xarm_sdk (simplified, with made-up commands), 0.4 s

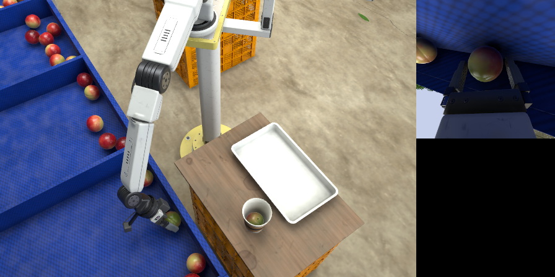R 659 23 37, -4 52 -86, -72 -61 -33, 68. Camera 1019 265 1151, -52 -14 -84, -22 98 -3
arm.set_servo_cartesian([658.8, 23.1, 37.4, -158.7, 23.4, -40.7])
arm.set_gripper_position(846)

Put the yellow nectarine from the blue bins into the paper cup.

arm.set_servo_cartesian([658.5, 23.1, 37.3, -158.7, 23.4, -40.7])
arm.set_gripper_position(772)
